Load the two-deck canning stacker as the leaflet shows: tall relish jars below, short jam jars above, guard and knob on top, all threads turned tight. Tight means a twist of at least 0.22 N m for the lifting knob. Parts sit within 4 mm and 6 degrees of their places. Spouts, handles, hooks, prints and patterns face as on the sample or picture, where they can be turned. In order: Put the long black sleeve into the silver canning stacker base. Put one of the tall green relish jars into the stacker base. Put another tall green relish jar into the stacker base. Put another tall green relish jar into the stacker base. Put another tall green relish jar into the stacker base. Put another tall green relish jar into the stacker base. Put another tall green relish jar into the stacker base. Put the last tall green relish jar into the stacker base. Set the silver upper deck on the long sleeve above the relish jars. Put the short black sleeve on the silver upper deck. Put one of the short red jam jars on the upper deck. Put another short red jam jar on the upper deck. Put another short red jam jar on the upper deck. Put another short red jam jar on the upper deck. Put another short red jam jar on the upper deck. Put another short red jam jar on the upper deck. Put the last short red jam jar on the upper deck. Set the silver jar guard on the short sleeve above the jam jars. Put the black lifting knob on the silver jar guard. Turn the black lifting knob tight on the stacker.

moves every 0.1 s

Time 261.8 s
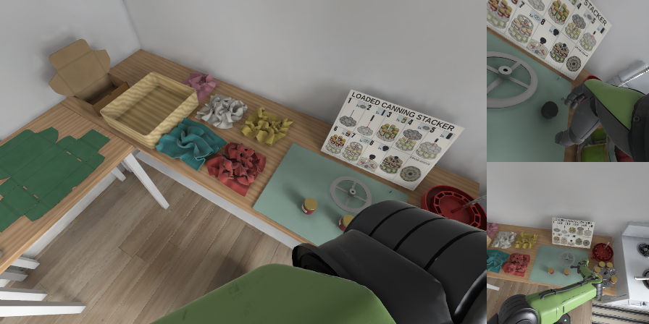C557 R638700315507600495571499570060t515509625i524584626m506584626r490540566e608594257 E475557

R480498500502518497500
R478496500502519496500
R477493500503519496500
R475491500504518497500
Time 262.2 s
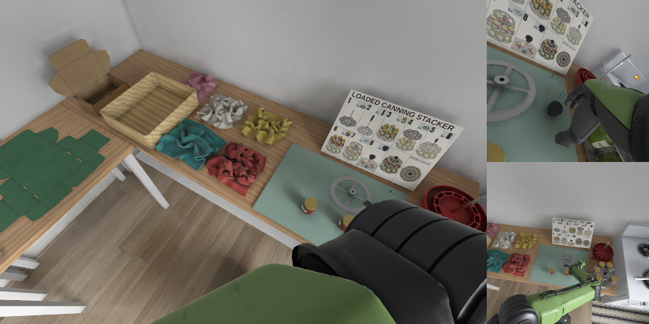C557 R629698316511599496587492548060t515509625i524584626m506584626r490540566e606597256 E475557

R474490499504518498500
R472489499505518498500
R470488500505518499500
R467488501506518499500
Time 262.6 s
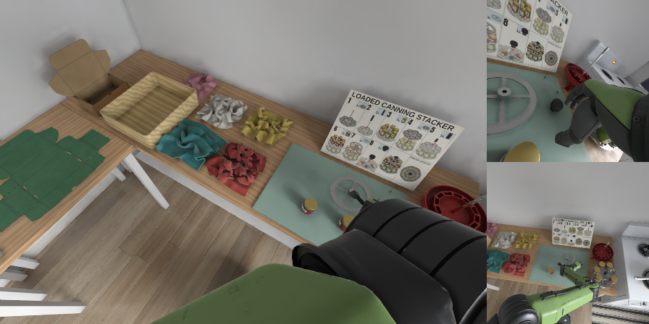C557 R618694316513599501596487524060t515509625i524584626m506584626r490540566e603601255 E475557

R467489502506518500500
R467489503507518501500
R470491503506517501500
R474494502505516501500
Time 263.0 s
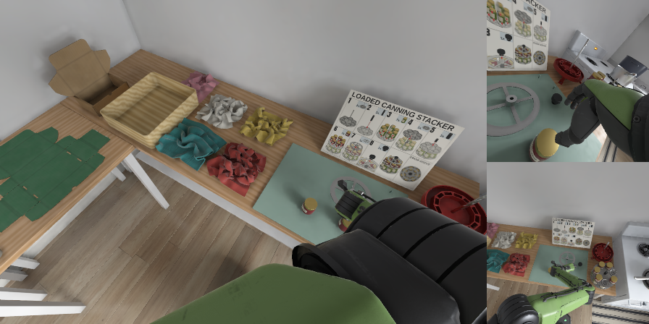C557 R605689317513599507599487497060t515509625i524584626m506584626r490540566e598607256 E475557

R480498502504514501500
R487501502503511501500
R493503502502507501500
R497504501501505500500
